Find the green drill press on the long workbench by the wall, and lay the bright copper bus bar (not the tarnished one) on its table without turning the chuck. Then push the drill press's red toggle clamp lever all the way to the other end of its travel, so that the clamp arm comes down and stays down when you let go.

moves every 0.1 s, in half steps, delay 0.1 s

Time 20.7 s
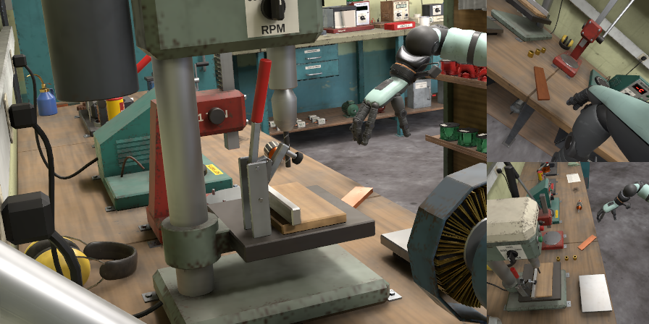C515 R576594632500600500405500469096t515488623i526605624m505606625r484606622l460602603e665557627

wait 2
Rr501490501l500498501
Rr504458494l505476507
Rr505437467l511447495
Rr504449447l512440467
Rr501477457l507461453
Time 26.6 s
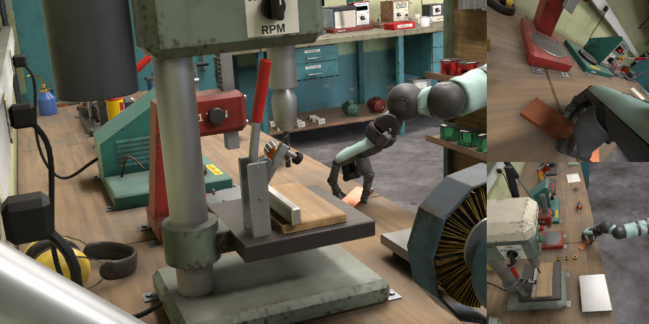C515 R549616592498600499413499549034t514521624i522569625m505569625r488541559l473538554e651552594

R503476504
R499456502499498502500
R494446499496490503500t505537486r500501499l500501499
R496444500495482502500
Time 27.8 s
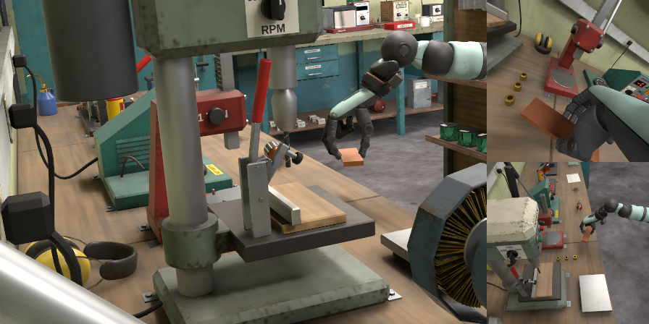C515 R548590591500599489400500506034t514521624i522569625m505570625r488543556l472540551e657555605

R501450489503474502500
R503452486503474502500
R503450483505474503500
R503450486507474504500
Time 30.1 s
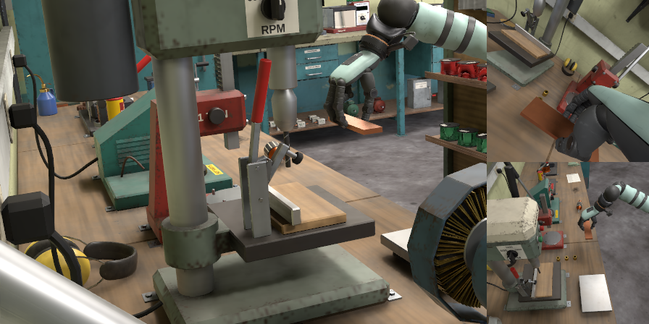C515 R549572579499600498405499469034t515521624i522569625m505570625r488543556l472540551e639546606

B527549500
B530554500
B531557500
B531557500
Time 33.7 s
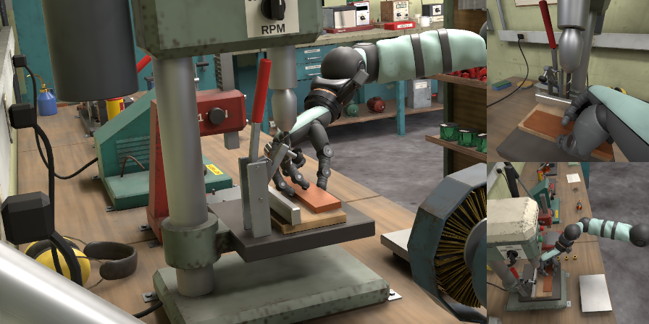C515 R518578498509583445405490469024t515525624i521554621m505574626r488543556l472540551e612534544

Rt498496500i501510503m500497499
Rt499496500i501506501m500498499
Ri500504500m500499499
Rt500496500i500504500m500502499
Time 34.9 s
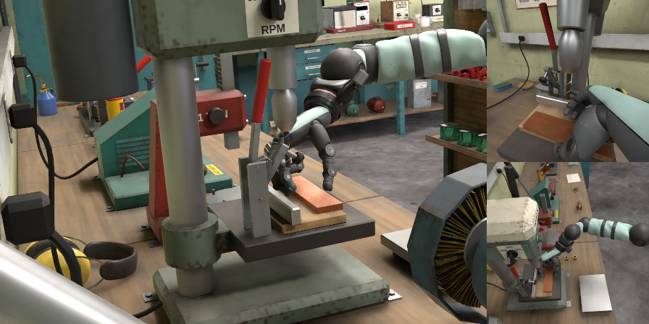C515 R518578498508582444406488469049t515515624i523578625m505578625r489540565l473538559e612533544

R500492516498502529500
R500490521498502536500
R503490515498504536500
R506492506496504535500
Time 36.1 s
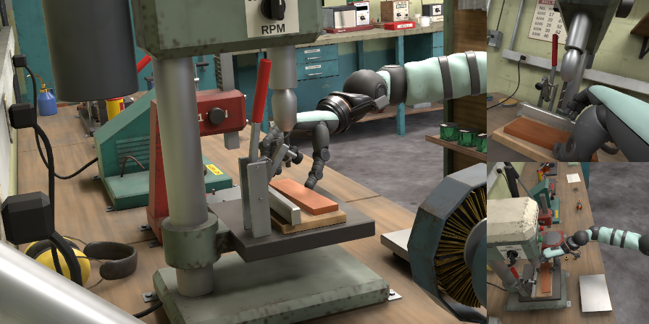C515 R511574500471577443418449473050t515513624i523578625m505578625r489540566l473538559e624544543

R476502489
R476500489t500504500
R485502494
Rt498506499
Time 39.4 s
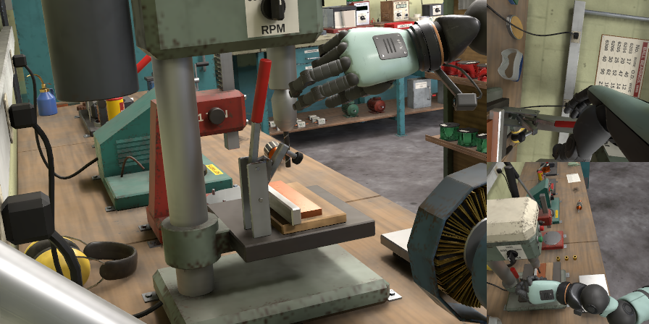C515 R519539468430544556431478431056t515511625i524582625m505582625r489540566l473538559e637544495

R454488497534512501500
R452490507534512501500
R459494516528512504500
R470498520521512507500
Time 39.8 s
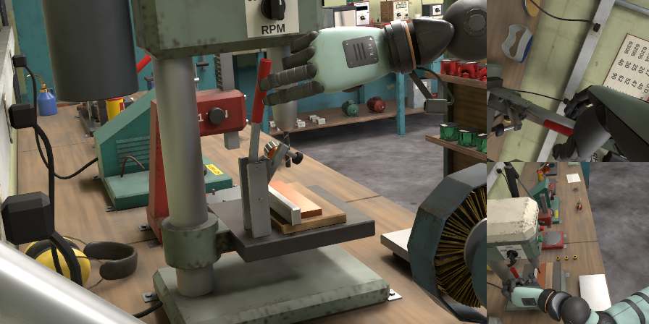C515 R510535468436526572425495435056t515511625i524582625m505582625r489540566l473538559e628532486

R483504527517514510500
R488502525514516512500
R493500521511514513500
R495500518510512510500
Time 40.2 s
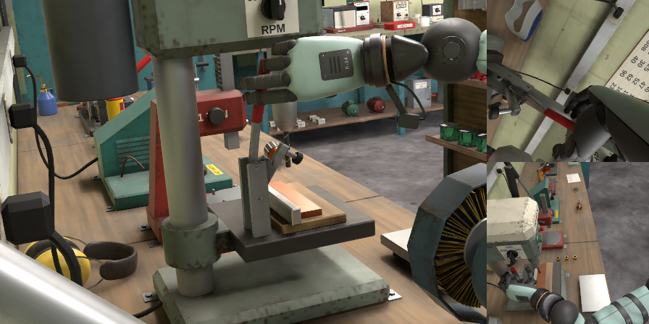C515 R505534473443511581418498443056t515511625i524582625m505582625r489540566l473538559e623525483

R498502512
R498500503501502503500
hold
hold
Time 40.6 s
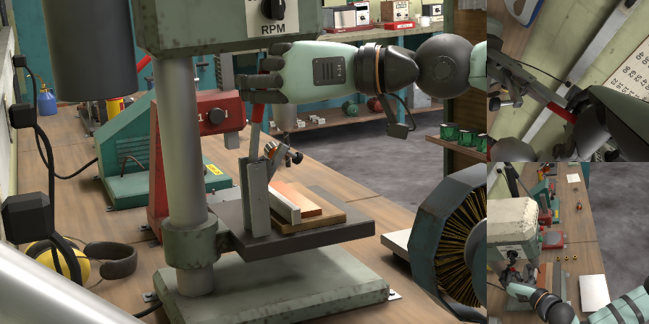C515 R504534476447504585415496447056t515511625i524582625m505582625r489540566l473538559e620521481

hold
hold
R502500501
hold
hold
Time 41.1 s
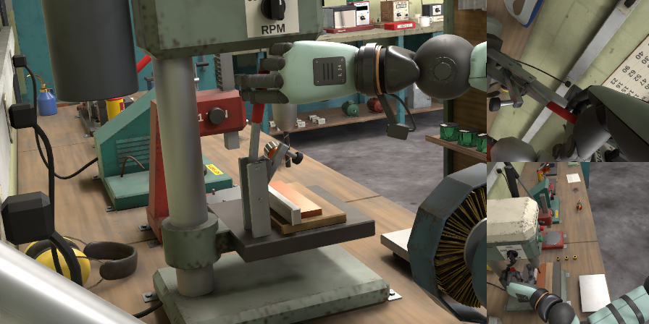C515 R505534476447504585415496447056t515511625i524582625m505582625r489540566l473538559e620522481

R500500500
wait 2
R524500507499500502500
R548504516498500503500
R562512521499500506500
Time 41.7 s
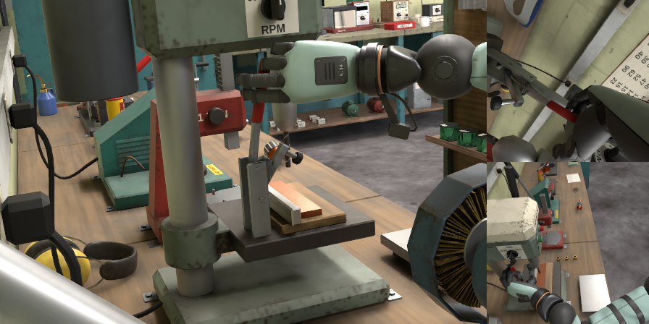C515 R506534477447504585415495447056t515511625i524582625m505582625r489540566l473538559e622525482

R562514521498500508500
R559520522493500505500i500498500
R555528524487500499500
R548534525481498496500i500498500
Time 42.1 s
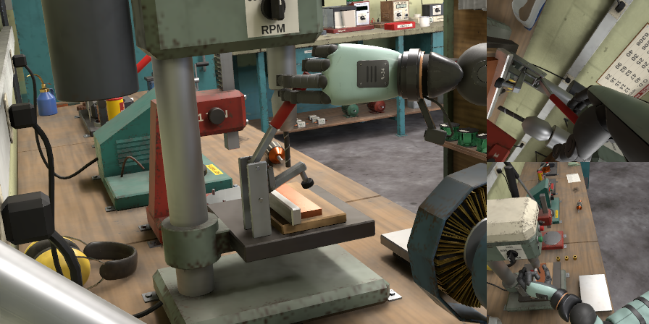C515 R521538482447507584416489447057t515511625i524583625m505582625r489540566l473538559e636541491

R545538523478496494500i500498500
R535534520478498494500
R523528513482498495500
R516526509487498495500
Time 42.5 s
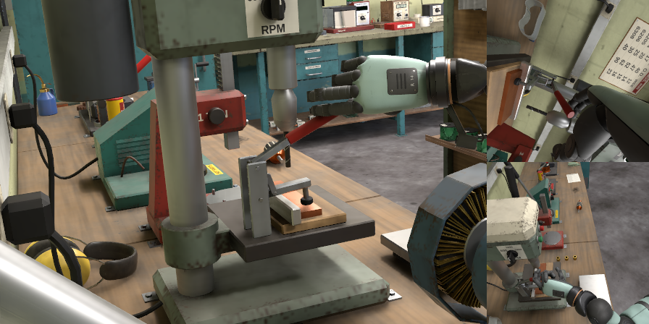C515 R530546486445522581416484448056t515511625i524582625m505582625r489540566l473538559e643548497

R513526510489498496500
R511524509490498497500
R511528509492500498500
R511534509493500496500
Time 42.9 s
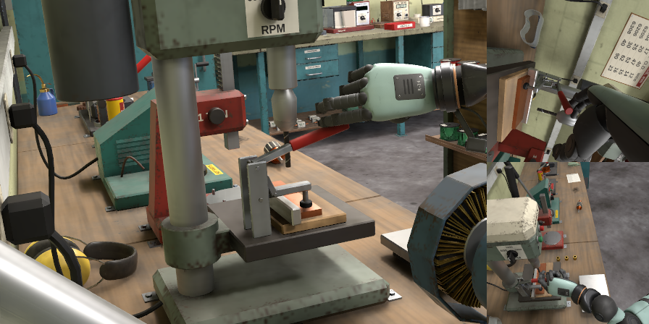C515 R532550488444529578417482447057t515511625i524584625m505582625r489540566l473538559e646550499

R511538509496498495500i500495501
R511540509499498497500
R508532507500500500500i499494501
R502514501i500500499
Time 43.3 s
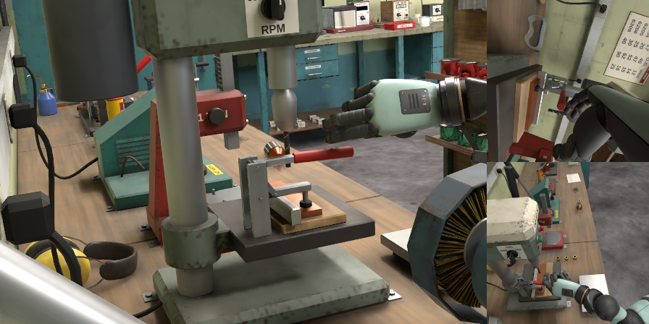C515 R534558489444533576417480448055t515511625i524581626m505582625r489540566l473538559e649553503

hold
Ri500502499
Ri500503500
R503500499
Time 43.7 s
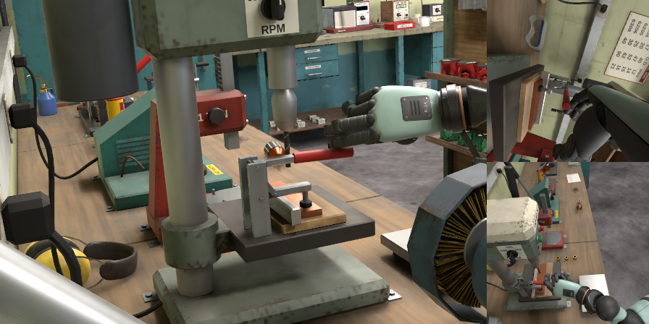C515 R534559490444533576417479448055t515511625i524581625m505582625r489540566l473538559e649553503

R512480500499498497500
R524460502497496498500i500502500
R538458510487490499500i500500501
R547468518478482499500i500499500
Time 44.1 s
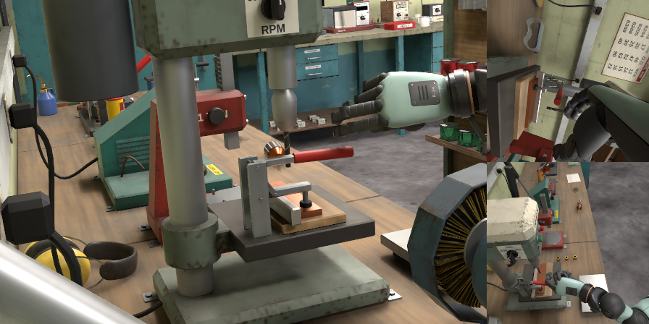C515 R538553490443536573418478447057t515511625i524583625m505582625r489540566l473538559e650554504

R551476524473480499500
R549478523470480499500
R549478523470480499500
R549480523473480499500
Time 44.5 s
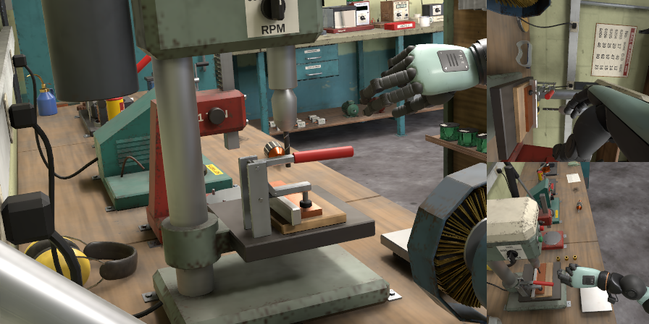C515 R549548494433550555427467441056t515511625i524582625m505582625r489540566l473538559e661559515

R542484519478484499500
R532488516482488499500
R517492507491492500500
R503498502497498501500
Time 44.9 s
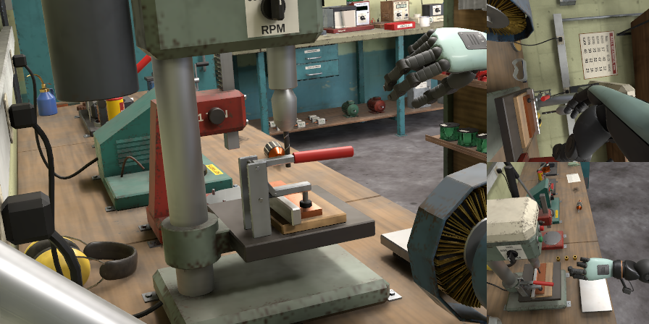C515 R557545497428558538433458439056t515511625i524582625m505582625r489540566l473538559e671562526

hold
R500500500500500500500
R500500500
hold
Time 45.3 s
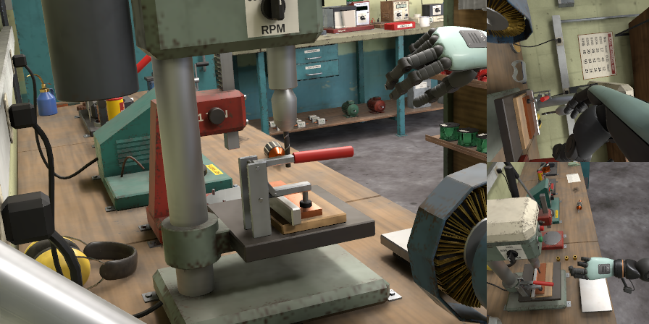C515 R557545497428558538434458438056t515511625i524582625m505582625r489540566l473538559e672562527

hold
hold
hold
hold
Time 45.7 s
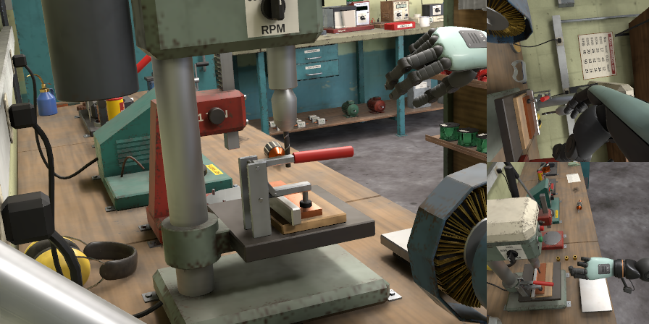C515 R557545497428558538434458438056t515511625i524582625m505582625r489540566l473538559e672562527

hold
hold
hold
hold
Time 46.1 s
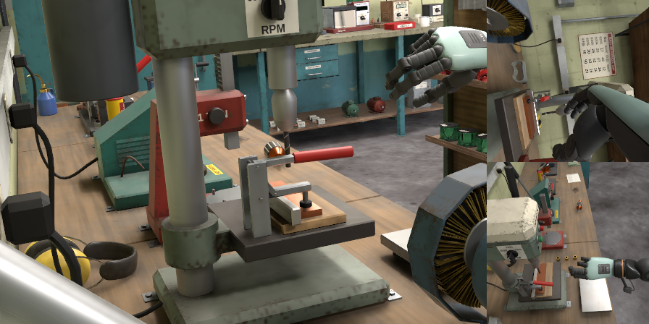C515 R557545497428558538434458438056t515511625i524582625m505582625r489540566l473538559e672562527

done
